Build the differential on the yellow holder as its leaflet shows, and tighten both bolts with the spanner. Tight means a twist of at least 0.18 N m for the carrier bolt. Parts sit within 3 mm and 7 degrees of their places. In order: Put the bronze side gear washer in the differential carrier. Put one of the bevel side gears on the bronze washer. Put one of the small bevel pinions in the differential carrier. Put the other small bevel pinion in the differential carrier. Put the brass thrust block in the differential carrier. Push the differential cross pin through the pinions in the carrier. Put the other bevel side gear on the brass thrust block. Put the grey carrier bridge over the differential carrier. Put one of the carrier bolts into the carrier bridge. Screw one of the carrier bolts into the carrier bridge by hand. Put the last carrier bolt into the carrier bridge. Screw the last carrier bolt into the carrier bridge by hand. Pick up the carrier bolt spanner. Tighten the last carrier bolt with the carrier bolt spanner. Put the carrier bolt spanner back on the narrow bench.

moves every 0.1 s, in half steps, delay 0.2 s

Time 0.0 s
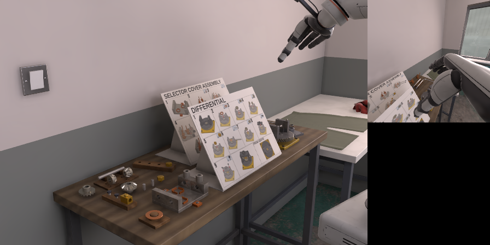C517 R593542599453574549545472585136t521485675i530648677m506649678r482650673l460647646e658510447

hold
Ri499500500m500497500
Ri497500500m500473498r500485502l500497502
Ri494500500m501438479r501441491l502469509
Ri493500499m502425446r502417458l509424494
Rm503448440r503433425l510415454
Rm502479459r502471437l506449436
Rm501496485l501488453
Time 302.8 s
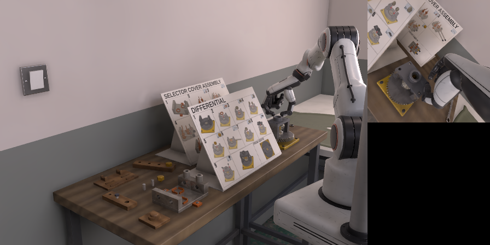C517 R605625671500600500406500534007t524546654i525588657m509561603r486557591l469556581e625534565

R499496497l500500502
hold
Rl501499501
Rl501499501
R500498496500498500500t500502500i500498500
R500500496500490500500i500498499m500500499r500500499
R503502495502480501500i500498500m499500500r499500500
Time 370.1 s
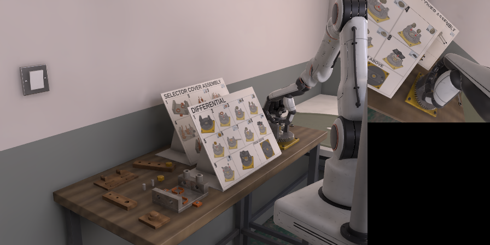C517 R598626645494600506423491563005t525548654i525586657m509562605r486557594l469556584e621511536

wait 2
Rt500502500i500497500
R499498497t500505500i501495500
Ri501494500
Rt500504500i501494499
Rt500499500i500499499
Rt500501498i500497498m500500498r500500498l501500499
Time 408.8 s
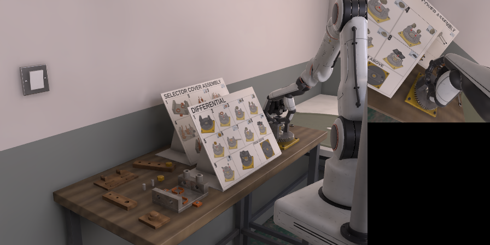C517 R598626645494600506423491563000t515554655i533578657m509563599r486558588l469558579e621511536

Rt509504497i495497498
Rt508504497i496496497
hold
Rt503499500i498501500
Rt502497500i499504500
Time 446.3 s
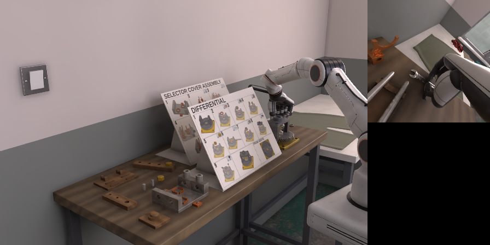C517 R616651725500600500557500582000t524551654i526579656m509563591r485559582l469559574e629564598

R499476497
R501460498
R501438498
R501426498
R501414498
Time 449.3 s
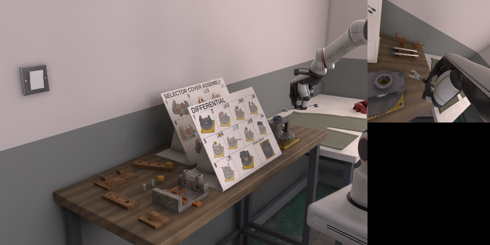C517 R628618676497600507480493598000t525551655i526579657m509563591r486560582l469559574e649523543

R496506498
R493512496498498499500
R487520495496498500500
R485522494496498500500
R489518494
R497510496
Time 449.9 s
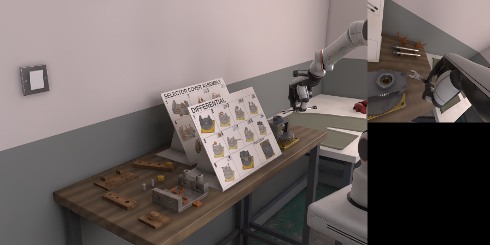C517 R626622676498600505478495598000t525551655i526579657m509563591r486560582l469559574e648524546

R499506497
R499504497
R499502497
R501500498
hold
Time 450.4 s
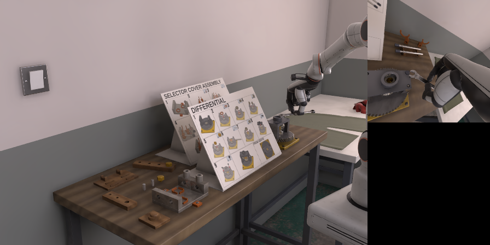C517 R625625675498600504478495597000t525551655i526579657m509563591r486560582l469559574e648524546

hold
R500498500500498500500
R499496502500494500500
R499496502498492499500
hold
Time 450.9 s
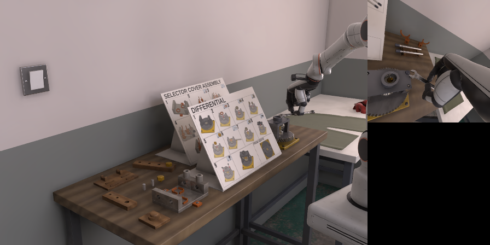C517 R625625676498600504476495597000t525551655i526579657m509563591r486560582l469559574e648524547

hold
hold
R499496497
R497496496
R496498498
R496498498498500499500
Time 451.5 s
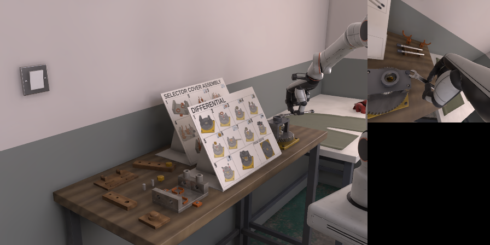C517 R625625676498600503474496597000t525551655i526579657m509563591r486560582l469559574e648524547

R497498496496500498500
R496498495
R494498494
R491498495
R491498495
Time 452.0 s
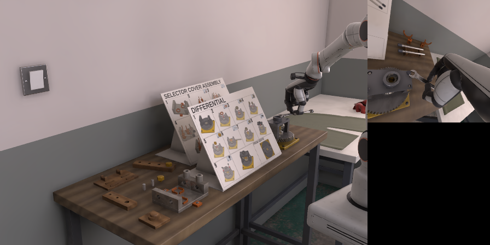C517 R623625675499600502474498597000t525551655i526579657m509563591r486560582l469559574e648524547

R492498493
R494498494
hold
hold
hold
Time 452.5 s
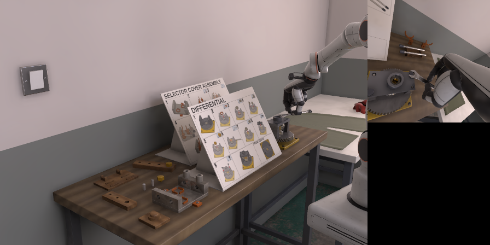C517 R621625674499600502474498597000t525551655i526579657m509563591r486560582l469559574e647524547

hold
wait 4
R502498492500512500500
R503500486500522500500
R502498483500524500500
R502498483498524499500
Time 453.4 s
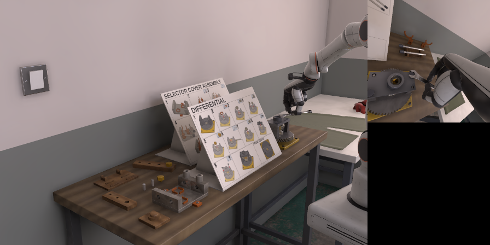C517 R622625673498600502480498598000t525551655i526579657m509563591r486560582l469559574e647524545

R502498483498524499500
R501498482501524498500
R501498482501524498500
R499498481498526499500
R499500481498526499500
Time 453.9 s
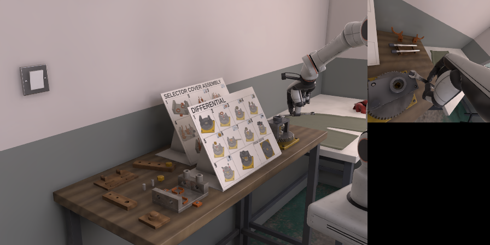C517 R622625669499600502505498600000t525551655i526579657m509563591r486560582l469559574e647523541

R499500481501524498500
R499500481501524498500
R497498480498524499500
R496498482498524499500
R496498482498522499500
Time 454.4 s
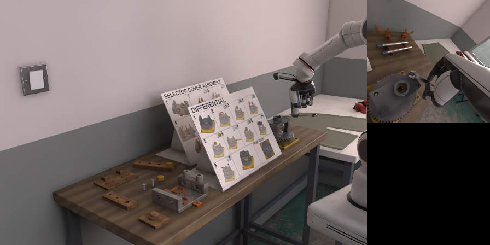C517 R622625666499600502527498596000t525552655i526579657m509563591r486560582l469559574e646523539

R498500487500514500500
hold
R499500493
R499498493498500499500
hold
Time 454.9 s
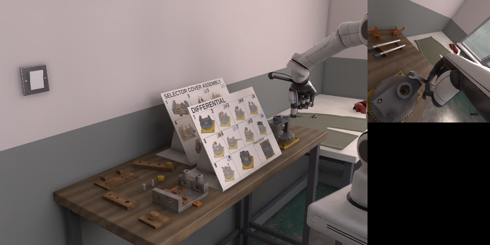C517 R621625664499600503539498592000t524552655i526580657m509563591r486560582l469559574e645523539

hold
R502502496500492500500
R503502499500484500500
R504502502497482501500
R503500504499482502500t499503498i501494497
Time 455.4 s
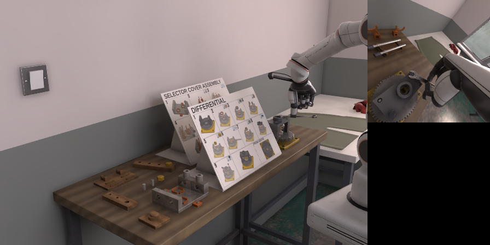C517 R621625664500600502536498593000t525552655i526580657m509563591r486560582l469559574e645523539

R503498504500488500500
hold
hold
hold
hold
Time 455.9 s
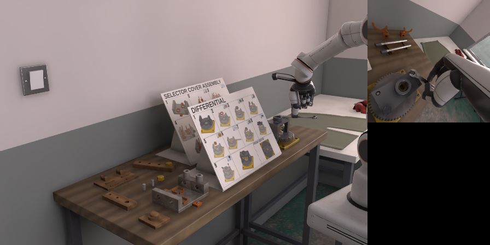C517 R622625665500600501526499597000t525551655i526579657m509563591r486560582l469559574e646523539

R501498498
R504498497
R508498498
R510496499
R511496497
R513496498
R513496498
R513496498
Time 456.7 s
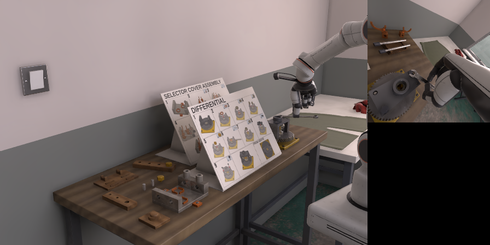C517 R624625664500600501526499597000t525551655i526579657m509563591r486560582l469559574e646522538

R510496499
hold
hold
hold
hold
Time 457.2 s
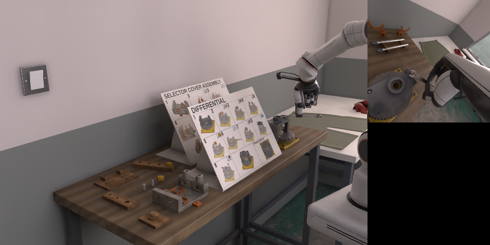C517 R626624664500600501526499597000t525551655i526579657m509563591r486560582l469559574e647522538

hold
R501500498
hold
R500500500
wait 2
R504486497
R505470498
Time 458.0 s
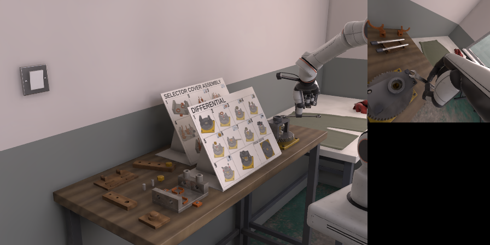C517 R626625665500600501526499597000t525551655i526579657m509563591r486560582l469559574e647522538

R507448499
R505434498
R502420492500496500500
R497418485500490500500
R490438476497478501500
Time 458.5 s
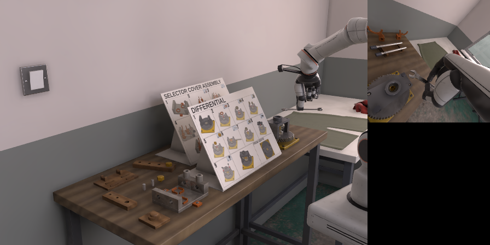C517 R627613664500600502526499597000t525551655i526579657m509563591r486560582l469559574e648522532

R485468469496468503500
R485488469496464503500
R488500468496462503500
R488520468496466503500
R485542469497470501500
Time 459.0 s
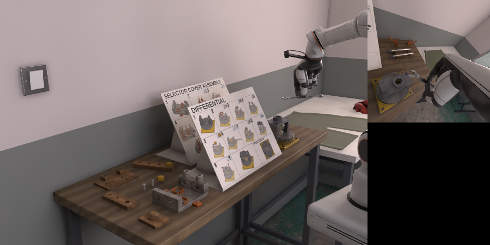C517 R624601657499600500500500600000t525551655i526579657m509563591r486560582l469559574e650521524

R490562476497480501500
R496572486499490502500
R499562493
R500540496
R501516498
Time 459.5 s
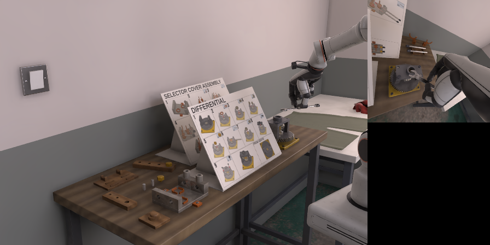C517 R621616651499600498480502598000t524551655i526579657m509563591r486560582l469559574e650521524

hold
R500500500
hold
hold
R501498498
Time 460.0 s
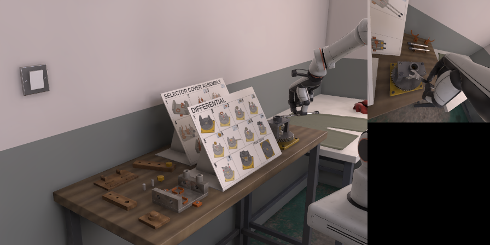C517 R621619651499600498480502598000t524551655i526579657m509563591r486560582l469559574e650521525

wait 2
R496504498500498500500
R489510499502494501500
R485518499504490500500
R485522499504488500500
R490518497503492499500
R495512497
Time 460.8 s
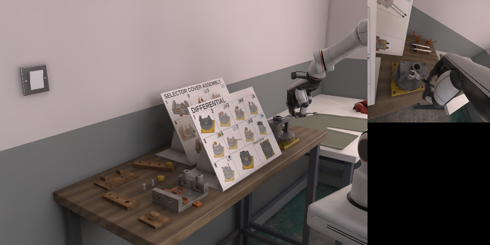C517 R618622651499600500475500597000t524551655i526579657m509563591r486560582l469559574e650521526

R497508496
hold
R500500500
hold
hold
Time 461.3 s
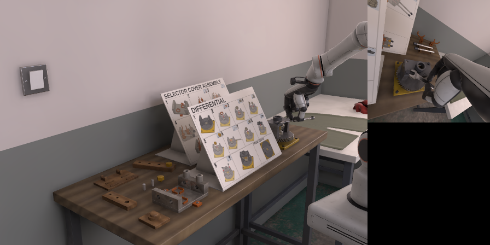C517 R617625651499600501472499596000t524551655i526579657m509563591r486560582l469559574e650521527

hold
hold
R500496500500496500500
R499496502
hold
hold
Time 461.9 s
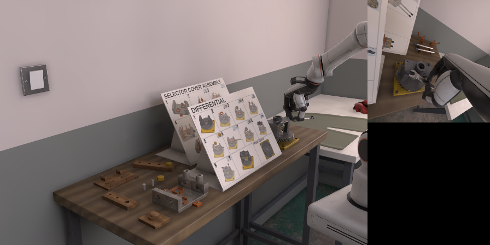C517 R617625651499600501471499596000t524551655i526579657m509563591r486560582l469559574e650521527

hold
R499498497
hold
R497498496502500501500
R496498498504500502500
R496498495
R496498495502500501500
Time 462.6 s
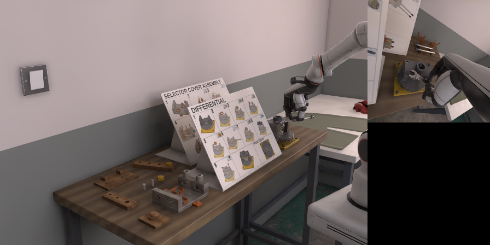C517 R616625651499600501471498596000t524551655i526579657m509563591r486560582l469559574e650521526

R495498497
R493498496
R492498493
R492500493
R502500501
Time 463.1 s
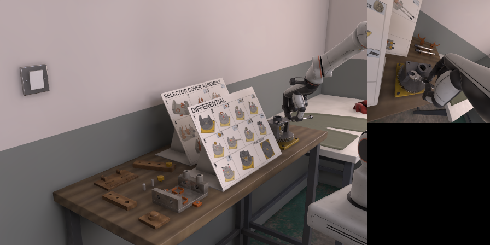C517 R615625650498600503471497596000t523550655i526578657m509563591r486560582l469559574e650521525

hold
R504498502
hold
hold
Ri501497499
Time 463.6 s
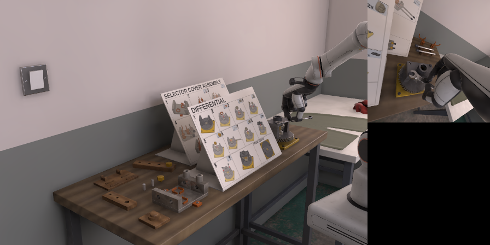C517 R615625650498600502471497596000t524550655i526578657m509563591r486560582l469559574e650521526

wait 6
R502498501500496500500
R500498504500490500500
R499498506500488500500
hold
R499498502
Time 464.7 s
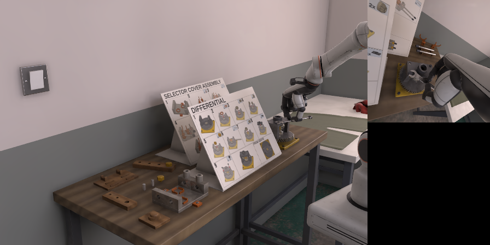C517 R614625651499600503467497594000t525550655i527578657m509563591r486560582l469559574e650521527

hold
R498498499
R497498496
R497500496
R497500496
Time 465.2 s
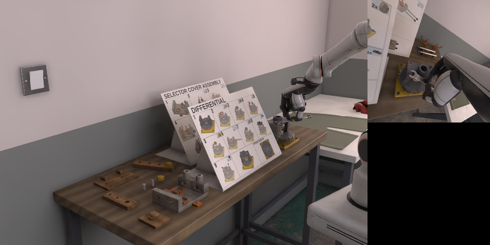C517 R614625651498600503465497594000t524550655i527578657m509563591r486560582l469559574e650521527

hold
R498498499
R498498499
hold
hold
R502500492500510500500
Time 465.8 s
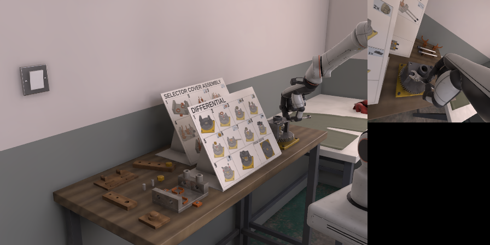C517 R614625651498600503465497594000t523550655i527578657m509563591r486560582l469559574e650521527

R503500486500520500500
R504498484503524499500
R504500484501526498500
R504500484500524500500
R502498483500524500500t501506497
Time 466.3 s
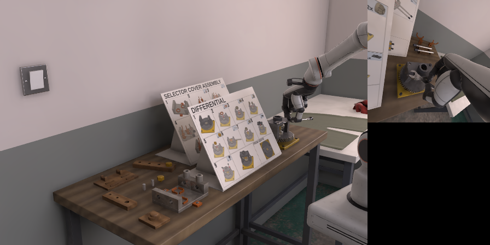C517 R614625647498600503484496599000t523550655i527578657m509563591r486560582l469559574e651521523

R502498483499524497500
R501500485499524497500
R501500485498524499500
R500498484500524500500
R500498484500524500500
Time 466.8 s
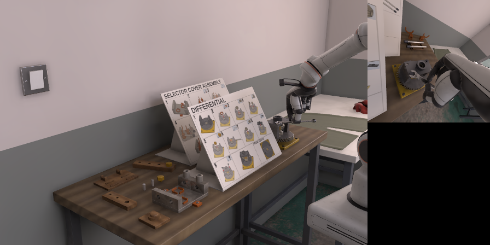C517 R615625644499600503505497600000t524551655i527579657m509563591r486560582l469559574e652521519

R498500483498524499500
R498500483499524497500
R499498486499522497500
R499498490498514499500
hold
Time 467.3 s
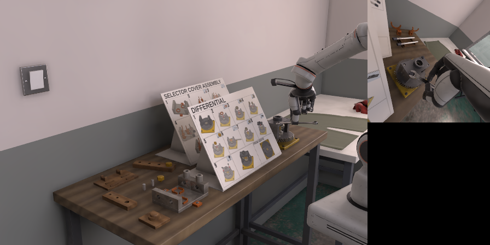C517 R614625640500600504528496596000t524551655i527579657m509563591r486560582l469559574e653521519

hold
hold
hold
R499500493499510502500
R498500487499518502500
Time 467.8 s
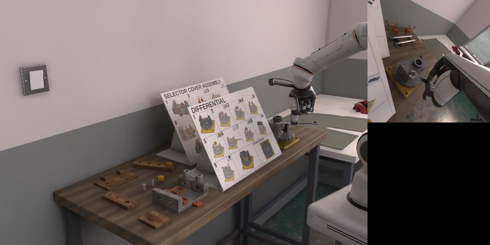C517 R614625639501600504530496595000t524551655i527579657m509563591r486560582l469559574e652521520

R496498486499520502500
R496498486498522499500
R494500485498522499500
R492500485498522499500
R492498485500522500500t501504498i500495498
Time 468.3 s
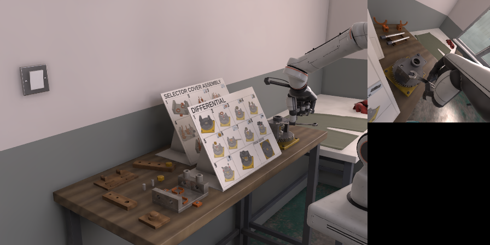C517 R613625637500600503548497588000t524552655i526580657m509563591r486560582l469559574e651521522

R492500485500522500500
R492500485497522501500
R492500486497520501500
hold
R497498494498504499500
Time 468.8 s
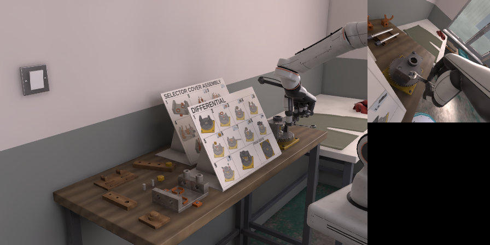C517 R611625634501600503565497576000t524552655i526580657m509563591r486560582l469559574e649521526

R498498495
hold
hold
R502500496500492500500
R503500499500484500500
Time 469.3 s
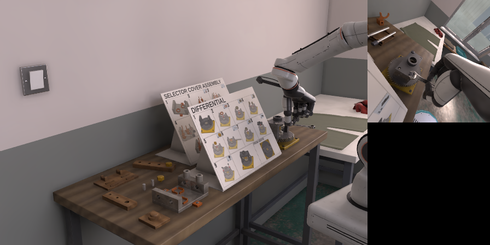C517 R611625633501600502566497575000t524552655i526580657m509563591r486560582l469559574e648521527

R505498503500482500500
R507498504500484500500
R504498502500490500500
R502498501
hold
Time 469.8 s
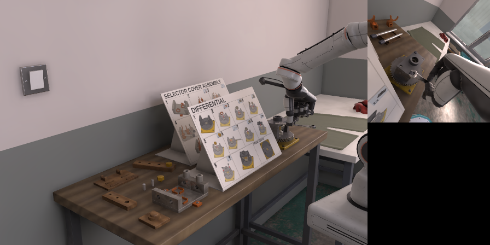C517 R612625634501600502556497583000t525552655i526579657m509563591r486560582l469559574e650521524

hold
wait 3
R503498499
R505498498
R509498496
R510498494
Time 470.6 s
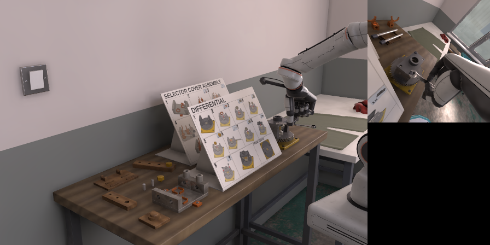C517 R612625634501600503556497583000t525552655i526579657m509563591r486560582l469559574e651521524

R510498494
R511496497
R511496497
R509496496
R506498497
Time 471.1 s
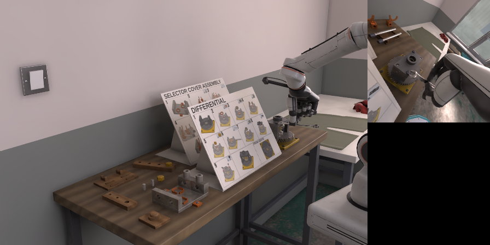C517 R615624633501600503556497583000t525552655i526579657m509563591r486560582l469559574e652521522

hold
hold
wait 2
R503486499
R504472500
R506456515
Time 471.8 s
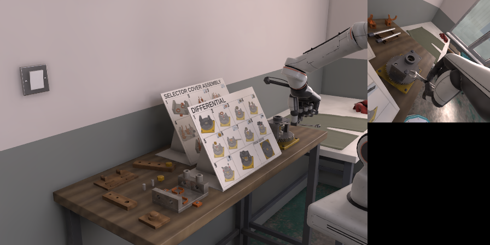C517 R616623633501600503556497583000t525552655i526579657m509563591r486560582l469559574e653521520

R507448533
R504454559499500502500
R501464582
R499482593
R500492596
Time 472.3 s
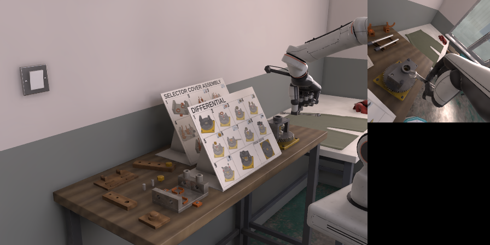C517 R617612645500600502556498583000t525552655i526579657m509563591r486560582l469559574e649521526

R500498596
R498498595502500501500
R499498593
R499498598
R500498596503502499500
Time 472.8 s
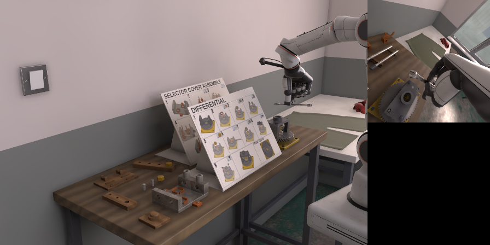C517 R616611669500600500556500583000t525552655i526579657m509563591r486560582l469559574e640525548

R500498596t499504498
R501498594
R500498596504500502500
R499500593
R498502595
